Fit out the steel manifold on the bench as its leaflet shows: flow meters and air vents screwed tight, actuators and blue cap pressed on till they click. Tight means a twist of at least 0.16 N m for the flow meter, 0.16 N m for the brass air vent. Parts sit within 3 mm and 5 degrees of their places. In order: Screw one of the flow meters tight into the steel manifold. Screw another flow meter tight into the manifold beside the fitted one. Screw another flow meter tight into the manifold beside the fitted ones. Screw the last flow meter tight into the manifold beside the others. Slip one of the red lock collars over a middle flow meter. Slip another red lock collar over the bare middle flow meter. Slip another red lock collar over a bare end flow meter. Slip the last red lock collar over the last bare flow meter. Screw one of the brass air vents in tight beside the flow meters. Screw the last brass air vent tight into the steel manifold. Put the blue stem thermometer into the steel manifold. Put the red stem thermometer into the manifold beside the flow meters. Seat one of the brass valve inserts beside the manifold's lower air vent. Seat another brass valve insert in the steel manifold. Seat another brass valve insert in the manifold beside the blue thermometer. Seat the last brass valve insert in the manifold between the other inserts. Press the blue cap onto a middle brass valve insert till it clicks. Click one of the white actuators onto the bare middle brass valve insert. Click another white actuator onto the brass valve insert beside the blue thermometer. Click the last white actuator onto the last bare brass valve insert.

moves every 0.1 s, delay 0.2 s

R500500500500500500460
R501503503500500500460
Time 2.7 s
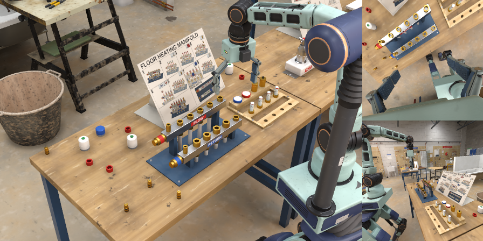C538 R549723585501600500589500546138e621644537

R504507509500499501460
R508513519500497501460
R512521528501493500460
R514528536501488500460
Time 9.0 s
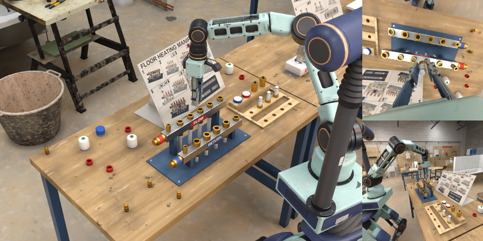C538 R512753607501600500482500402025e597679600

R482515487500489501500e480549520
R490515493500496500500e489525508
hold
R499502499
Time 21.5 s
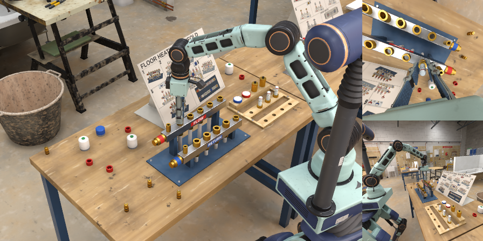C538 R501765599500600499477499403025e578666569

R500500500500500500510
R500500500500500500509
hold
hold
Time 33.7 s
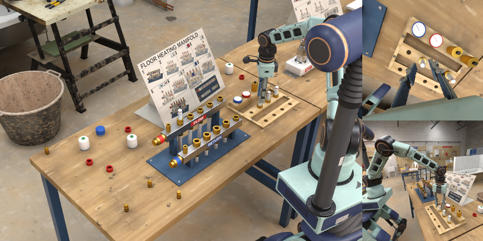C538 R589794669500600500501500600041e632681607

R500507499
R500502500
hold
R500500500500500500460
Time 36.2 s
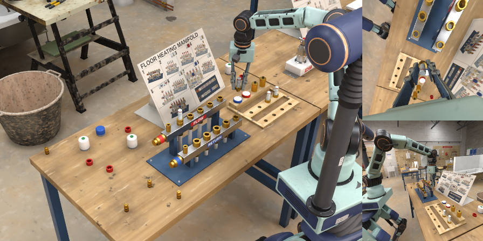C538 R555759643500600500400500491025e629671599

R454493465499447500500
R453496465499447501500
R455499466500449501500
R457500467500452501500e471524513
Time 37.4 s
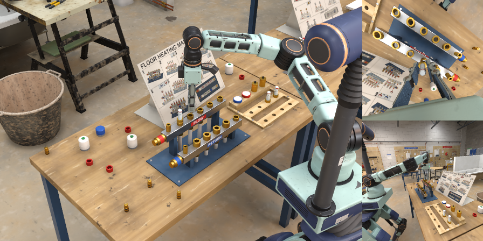C538 R511760609500600500503500400025e597708615

hold
R500500500
R500504500500499500500
R500508500
R499509500
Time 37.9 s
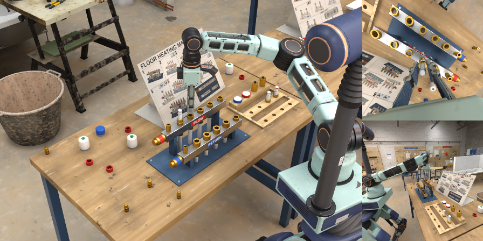C538 R511760609500600500503500400025e597708615

R499507500
R500506499
R501506499500502500500
R500505500500512500500
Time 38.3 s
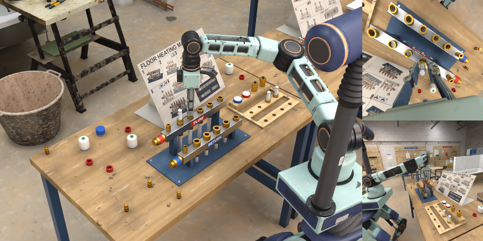C538 R511764609500600500504500400025e597709616

R500503500500525500500e500500500
R500503500500540500500
R500503500500552499500e502494498
R500503500500558499500
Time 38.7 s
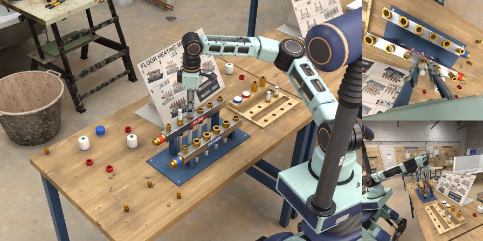C538 R511764609500600500478500402025e597708616

R500503500499559500500e501490497
R500503500499559500500
R500503500499559500500e502490497
R500503500500560500500
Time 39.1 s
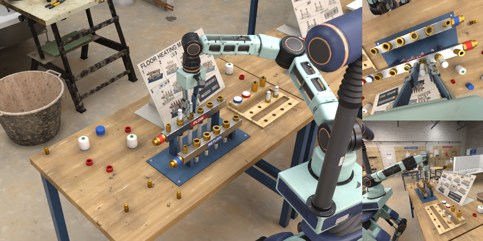C538 R511764609500600500412500453025e598703614

R500503500500559500500e500490496
R500503500499559500500
R500503500499558500500e500489495
R500502500500558500500
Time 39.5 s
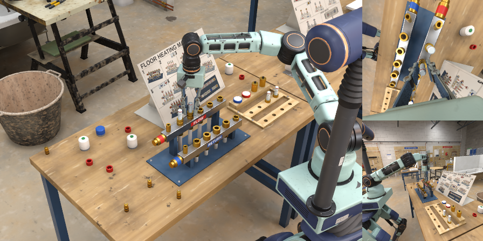C538 R511764609500600500408500538025e598698612

R500502500500558500500e499487493
R500502500499559500500
R500502500499559500500e499487493
R500502500500558500500
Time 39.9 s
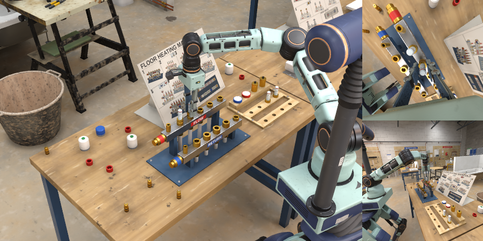C538 R511765609500600500470500595025e599692609

R500502500499557500500e498487491
R500502500499558500500
R500502500499559500500e497487490
R500502500500557500500
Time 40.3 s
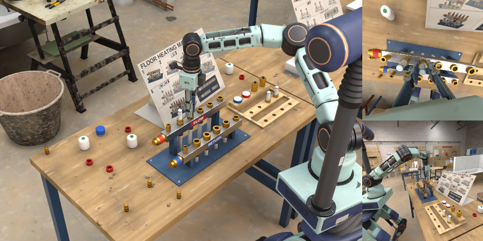C538 R511765609500600500555500584025e598686605

R500502500500558500500e497487489
R500502500499559500500
R500502500499557500500
R500502500500557500500e496487487
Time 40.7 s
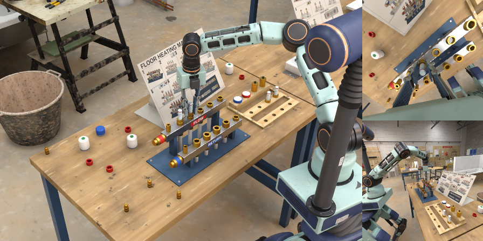C538 R511765609500600500599500510025e597680600

R500501500500558500500
R500501500500558500500e495488486
R500501500500558500500
R500501500500559500500
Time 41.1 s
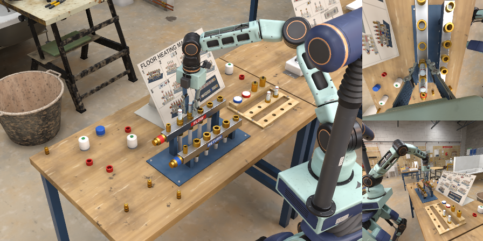C538 R511765609500600500572500431025e595674594

R500502500500555499500e488486476
R500501500500543499500e486486473
R500502499500529499500e483486469
R500501500500519500500e482488467
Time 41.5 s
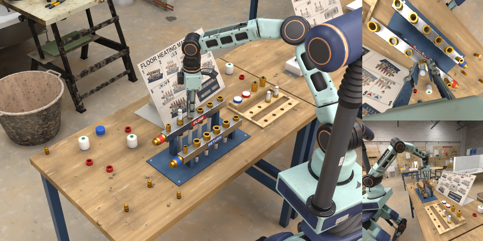C538 R511765609500600500497500400025e591668584

R500501500501510500500
hold
hold
R500501500500499499510
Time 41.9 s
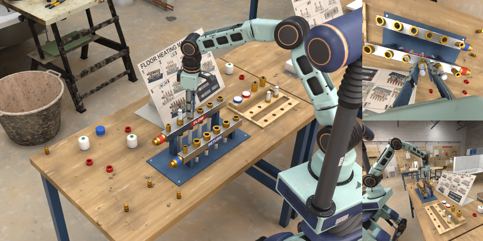C538 R511765609500600500473500404025e587665575

R500501500500499499509
hold
hold
R500500500500496500500e498498496
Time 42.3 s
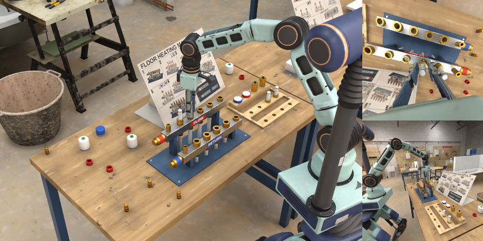C538 R511765609501600500474500404034e586665576

R499499500500485500500e497498494
R499499500500472500500
R500500501500458500500
R501500501500447500500
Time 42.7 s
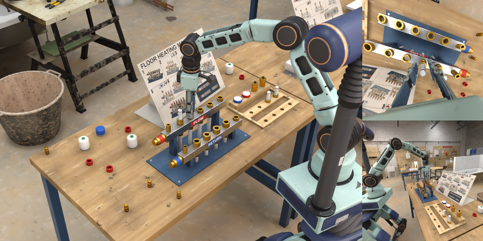C538 R511765609500600500489500401034e586665575

R500500500500443500500
R500500499500442500500
R500500500500443500500e508505514
R500500500500442500500
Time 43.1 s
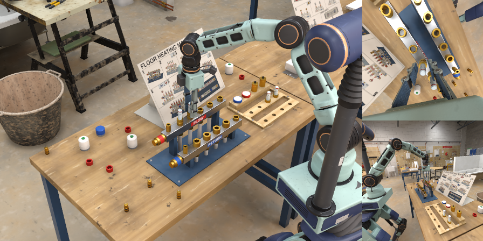C538 R511765609501600500564500423034e588666579

R500500501500442500500
R500500500500442500500e507507514
R500500500500443500500
R500501500500443500500
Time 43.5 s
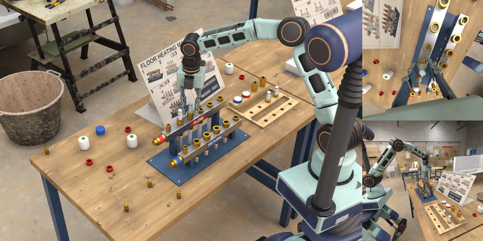C538 R511765609500600500600500500034e591669585

R500500499500443500500e507509515
R500500500500442500500
R500500501500442500500
R500501500500442500500e505511515
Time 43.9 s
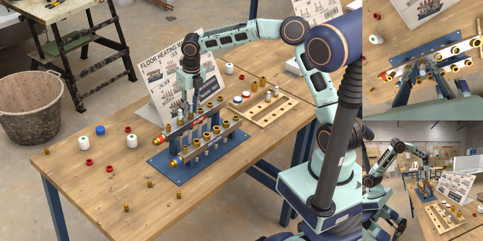C538 R511765609500600500564500577034e594673591

R500501499501443500500
R500500500501442500500e505513515
R500500500500443500500
R500501501500443499500
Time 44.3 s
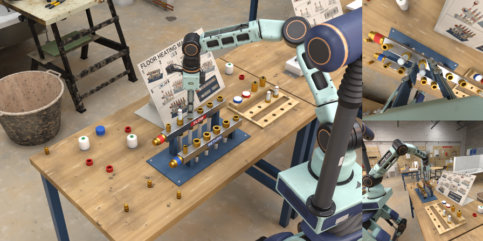C538 R511765609500600500482500598034e596677598

R500500500500442500500e502515513
R499500499500441500500
R500500500501443500500
R500500500501443500500e502515512
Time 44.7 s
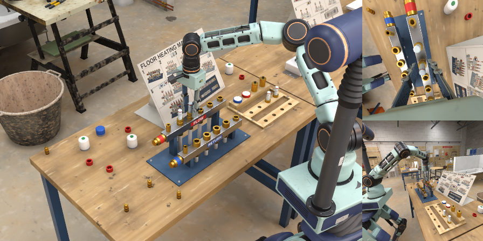C538 R511765609500600500413500548034e598684603

R500500500500442500500
R500501501500442500500
R500501500500442500500e500515509
R500500499500442500500e500519510
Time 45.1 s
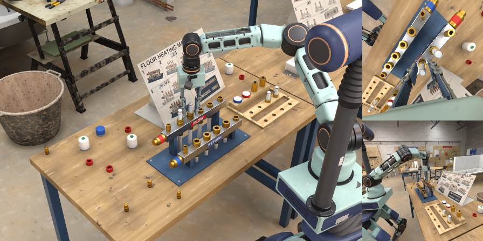C538 R511765609500600500406500465034e599690608

R500500500501443500500e500521511
R500500500501447500500
R500501500500462500500
R500501500500476500500e499508503
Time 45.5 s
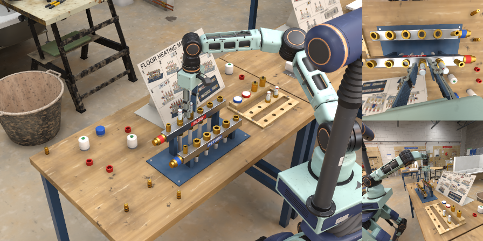C538 R511765609500600500467500406034e599698612

R500500499500483500466e496530511
R500500500500490500500e496532511
hold
hold
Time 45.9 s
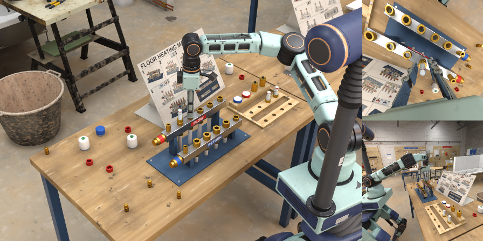C538 R511765609500600500503500400030e598707615

R501500500500501499500
R501500500500511500500
R501500500500524500500e500495499
R500500500500539500500e500496499
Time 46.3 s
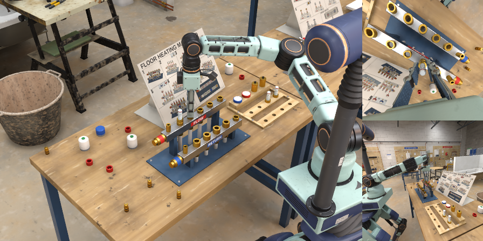C538 R511765609500600500501500400025e598707615

R500500500500552499500
R501500500500557499500e501489496
R501500500500557500500
R500500500500557500500e501488495
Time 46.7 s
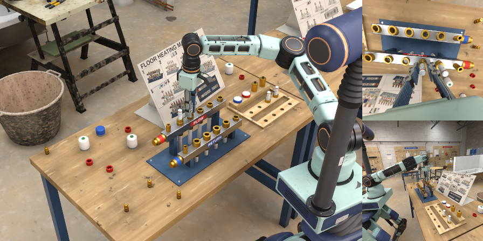C538 R511765609500600500441500419025e598703614

R500500499500558500500
R500500499499558500500e501488495
R500500499499558500500
R500500499500557500500e500488494
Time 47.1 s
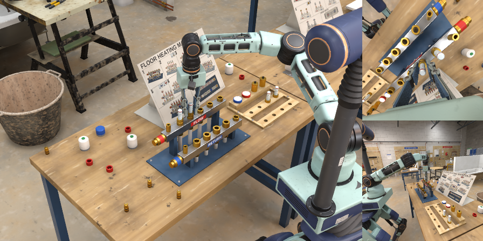C538 R511765609500600500400500494025e599698612

R500500499500557500500
R500500500499558500500e500486493
R499500500500558500500
R499500500500557500500e499486491
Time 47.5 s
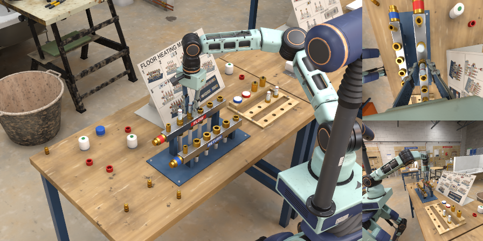C538 R511765609500600500431500573025e599692609

R499500500500558500500
R499500500500559500500e499487490
R499500500500559500500
R499500500500558501500e498486489
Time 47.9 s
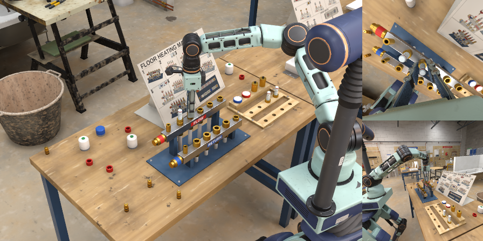C538 R511765609500600500512500599025e598685605

R499500500500558501500
R499500501499558501500
R499500501500557500500e497488488
R499500501500558500500
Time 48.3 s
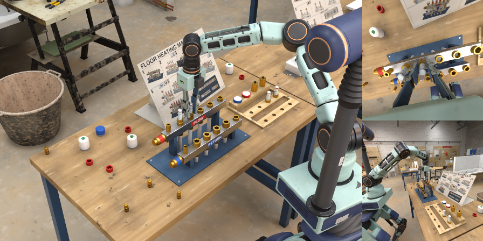C538 R511765609500600500584500554025e596679599

R500499501500558501500
R500499501500558500500e496488486
R500499501500559500500
R500499501500558500500e495490486
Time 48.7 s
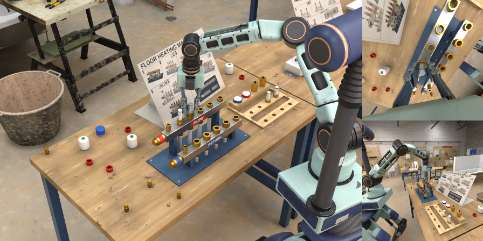C538 R511765609500600500596500470025e594674593

R500499500501557500500
R500499500501558500500e494491486
R501500500500555500500
R501500500500544500500e491490480
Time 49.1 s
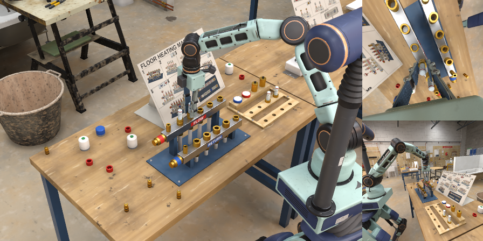C538 R511765609500600500538500407025e592670587

R501500500500529499500e486489474
R501500500500520499500e484490471
R500499500500511499500
hold
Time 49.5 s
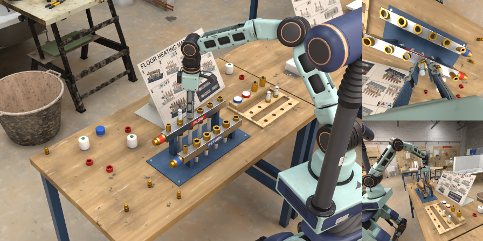C538 R511766609500600500480500402025e587665577

R501499500500500500500
hold
hold
R501499500500500500510
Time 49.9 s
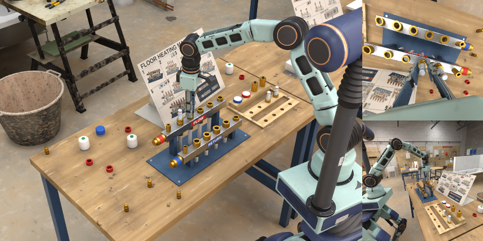C538 R511766609500600500474500404025e586665576

R500499500500500500509
hold
hold
R500501500500497500500e498499496
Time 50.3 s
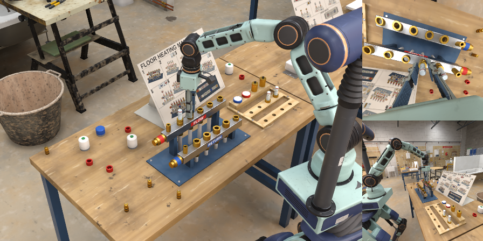C538 R511765609500600500473500404034e586665576

R501500500500486500500e496498494
R500500499500473500500
R500500500500459500500
R500500501500448500500
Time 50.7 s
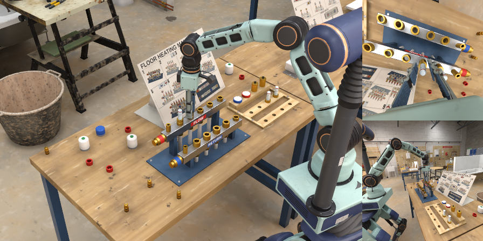C538 R511765609500600500488500401034e586665575

R500500500500443500500
R500500500501442500500
R500500500501442500500e508505514
R500500500500441500500
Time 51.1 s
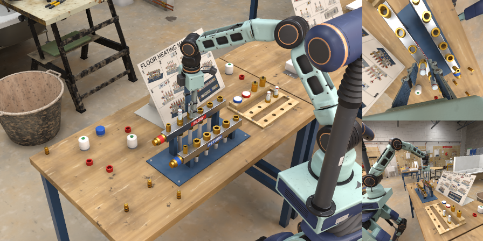C538 R511765609500600500561500421034e588666579

R500501501500443500500
R500500500500443500500
R500500499500443500500e506508515
R500500500500443500500
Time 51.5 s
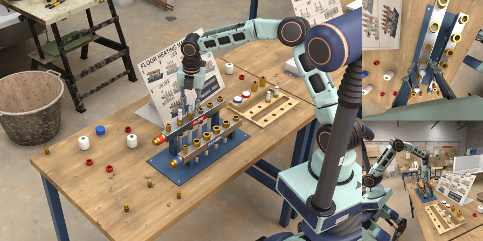C538 R511765609500600500600500498034e591668585

R500500500500443500500
R500500500500442500500e505511516
R499500500500442500500
R500501501500443500500
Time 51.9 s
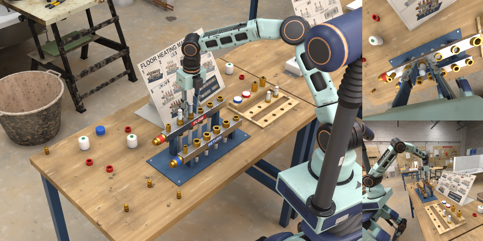C538 R511765609500600500566500575034e594673591

R500500499501441500500e505513515
R500500500501443500500
R500500500500443500500
R500500500500443500500
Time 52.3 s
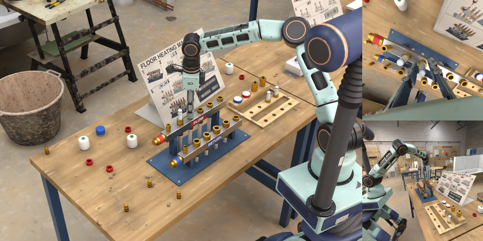C538 R511765609500600500483500599034e596678598

R500501500500442500500e503515514
R500501500500442500500
R500501500501442500500e502516513
R500500500501442500500
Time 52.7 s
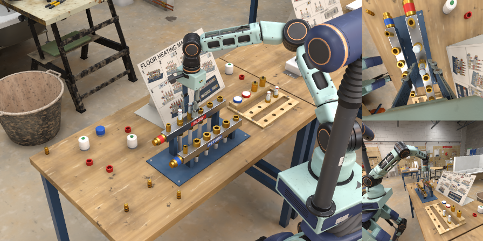C538 R511765609500600499414500551034e598684603

R500500500500443500500
R500500500500442500500e501515510
R500500500500442500500
R500501500500442500500e500517509
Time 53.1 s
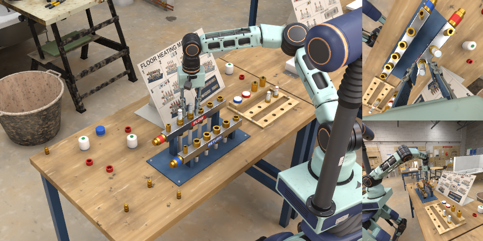C538 R511765609500600500406500467034e598690608

R500500499500442500500e500521511
R500500500500446500500
R500500500501461500500
R500501499501477500500e500507503
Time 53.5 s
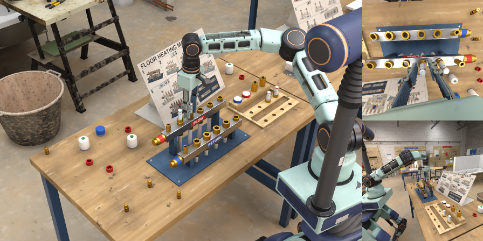C538 R511765609500600499466500406034e598698612

R500501499500483500466e497527510
R500500500499488500500e497535512
hold
R500500500
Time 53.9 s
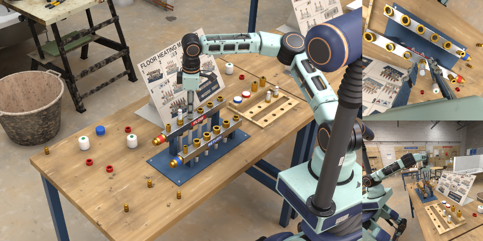C538 R511765609500600500502500400031e598707615

hold
R500500500500509500500
R500500500500521500500e500497499
R500500500500536500500
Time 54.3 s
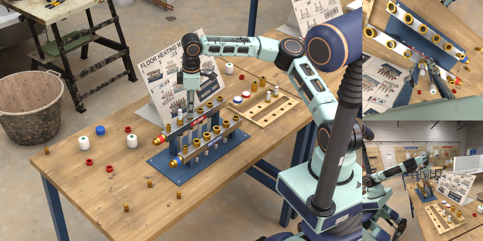C538 R511765609500600499502499400025e597707616

R500500500500549499500e501492497
R500500500500556499500
R500500500500557500500e501489497
R500500500500558500500
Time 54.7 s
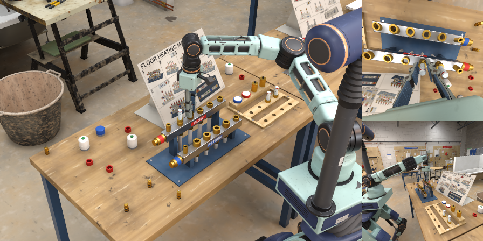C538 R511765609500600500445500416025e598704614

R500500500500558500500e500490496
R500500500500558500500
R500500500499558500500
R500500500500559500500e499487494
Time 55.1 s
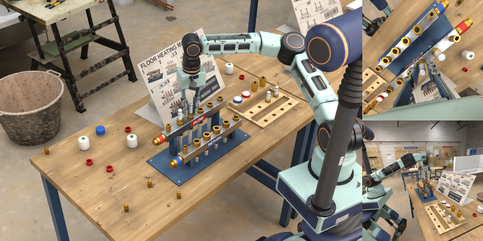C538 R511765609500600500401500489025e599699613

R500500500500558500500
R499500500499558500500
R499500500499558500500e498487492
R499500500500557500500
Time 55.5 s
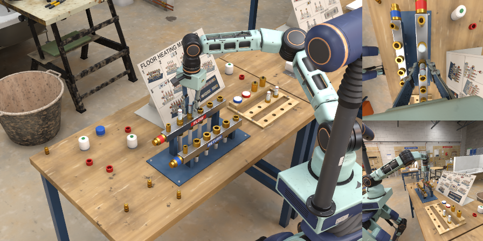C538 R511766609500600500428500570025e599692609

R499500500500557500500e498487491
R499500500499558500500
R499500500499558500500e497487490
R499500500499558500500
